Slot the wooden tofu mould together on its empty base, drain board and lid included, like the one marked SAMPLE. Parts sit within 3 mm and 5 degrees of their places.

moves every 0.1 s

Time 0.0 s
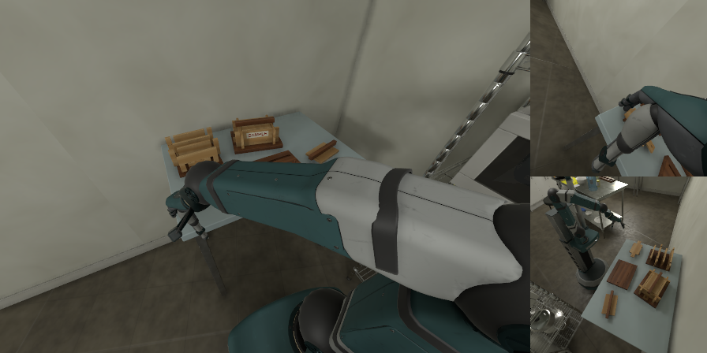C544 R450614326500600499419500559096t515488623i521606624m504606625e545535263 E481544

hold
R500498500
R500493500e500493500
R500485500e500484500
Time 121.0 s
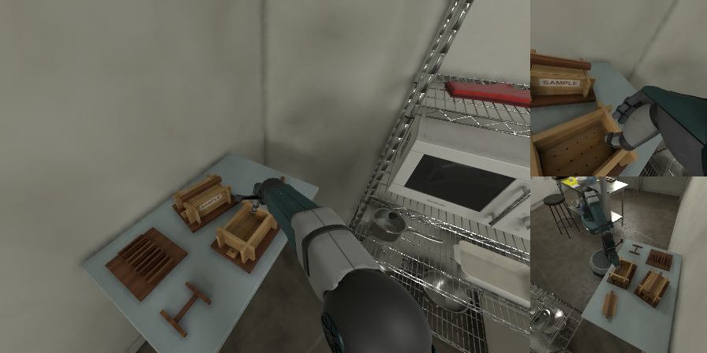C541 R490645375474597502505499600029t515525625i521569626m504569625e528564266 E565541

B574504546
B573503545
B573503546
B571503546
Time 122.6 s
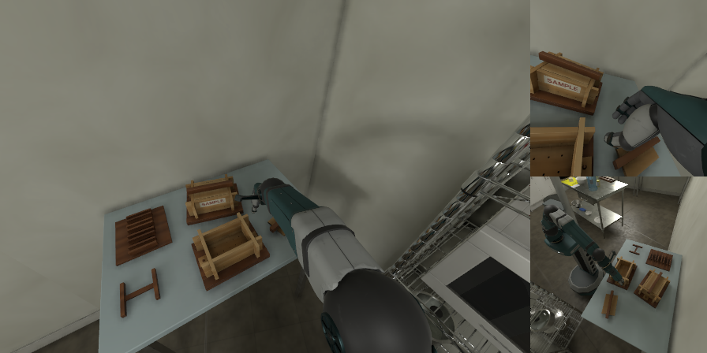C541 R490646375474597502505499600029t515525625i521569626m504569625e528564266 E565541

B525501513
B520501510
B515501507
B510501505
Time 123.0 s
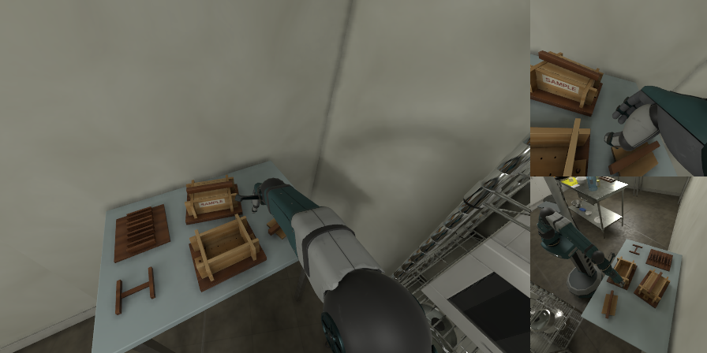C541 R490646375474597502505499600029t515525625i521569626m504569625e528564266 E565541

B505500503
hold
hold
Rt500499500 B500500500
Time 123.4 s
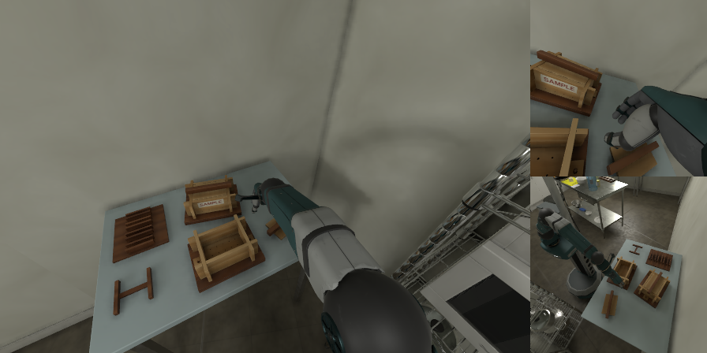C541 R490646375474597502505499600029t515525625i521569626m504569625e528564266 E565541

R503500501501498498500t500495500i500505500m500505500
R506499502502495496500
R508499502502494494500
R510499502503493493500m500501500
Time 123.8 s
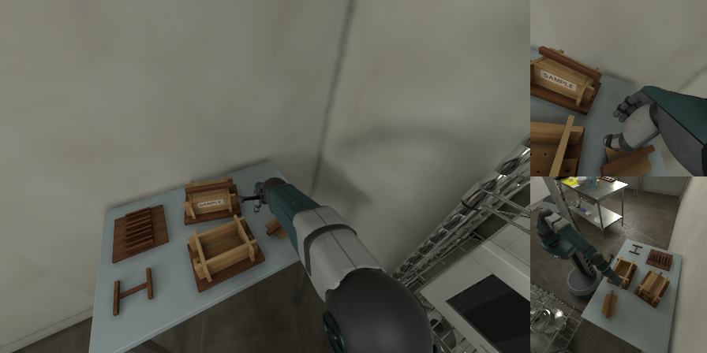C541 R492645376479598503499497600038t515521625i521573626m504573625e529564266 E565541

R512499503504491491500
R515499504504489489500
R516500504504488488500
R516501504505488488500
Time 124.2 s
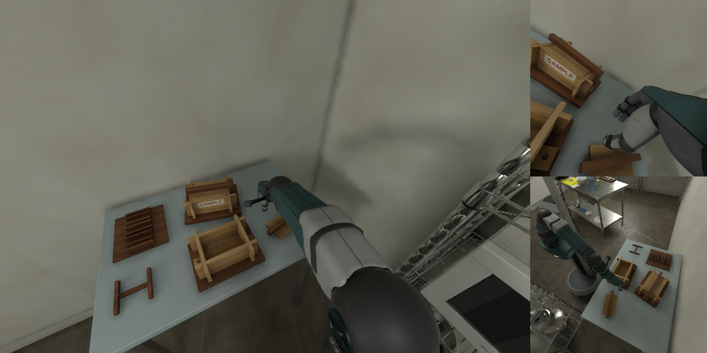C541 R499645378494600507482492598038t515520624i521574626m504573625e530564266 E565541

R516500504505488488500
R517500504505488488500
R517501504504488487500
R516502504504488487500
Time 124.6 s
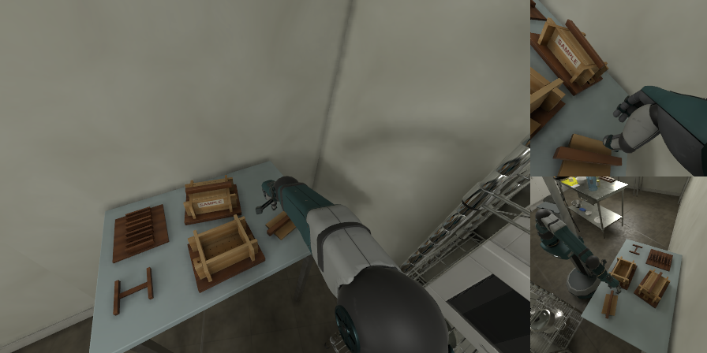C541 R506646380510598514463490592038t515520624i521574626m504573625e532564267 E565541

R516503504504488487500
R517504504504488487500
R517505504504489488500
R517506504504489488500
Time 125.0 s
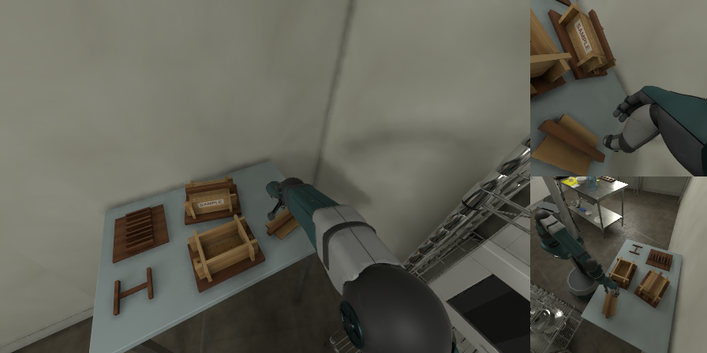C541 R514647382525594524446494584038t515520624i521574626m504573625e534564268 E565541

R517510503504489487500
R516516503504489488500
R511525502503493492500
R505532501501497497500
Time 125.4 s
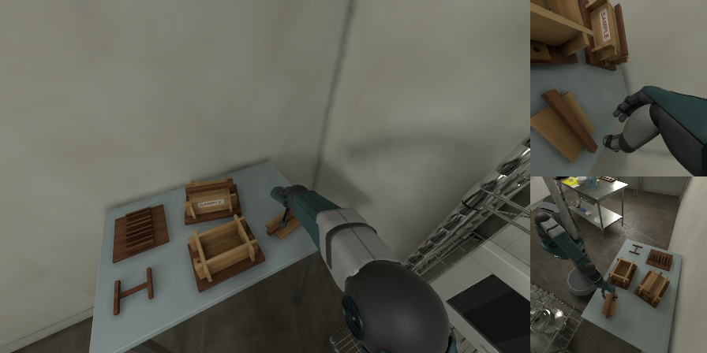C541 R520654384536587533433499575038t515520624i521574626m504573625e535566270 E565541

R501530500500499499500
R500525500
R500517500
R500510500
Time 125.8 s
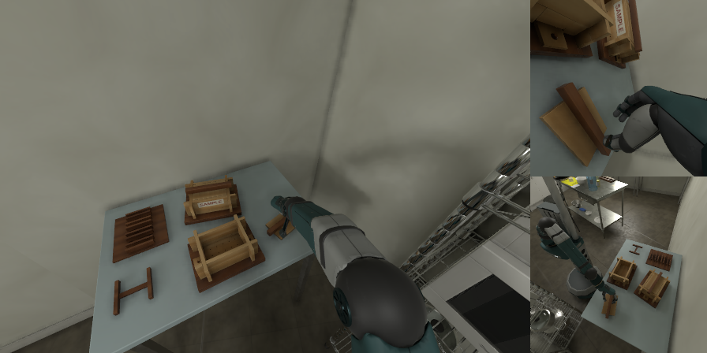C541 R521665384537587533433500574038t515520624i521574626m504573625e535571273 E565541

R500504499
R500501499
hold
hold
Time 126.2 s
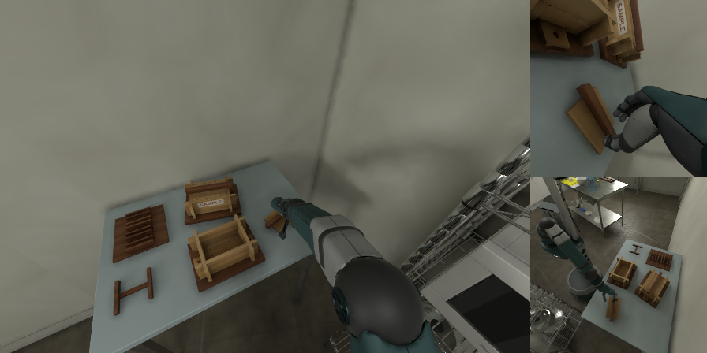C541 R521666384537587533433500574038t515520624i521574626m504573625e535572274 E565541

hold
R500501500
R500505501
R500511502
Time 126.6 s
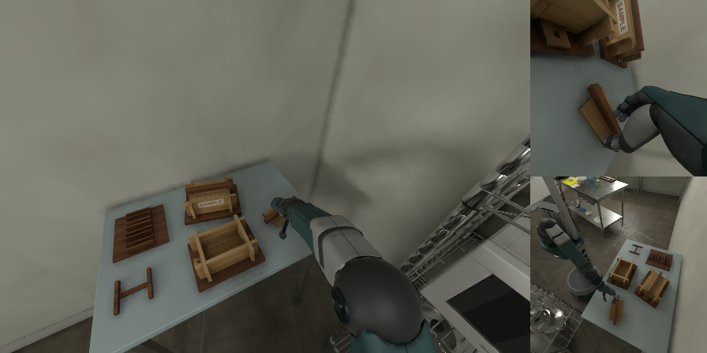C541 R521667384537587533433500574038t515520624i521574626m504573625e535572274 E565541

R500517502
R500520501
R500521501
R500519500
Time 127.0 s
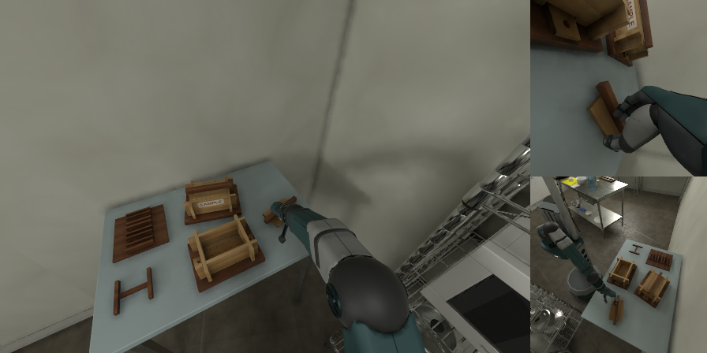C541 R521675385537587533433500574038t515520624i521574626m504573625e534577277 E565541

R500514500
R500509500
hold
R500504499499500500500
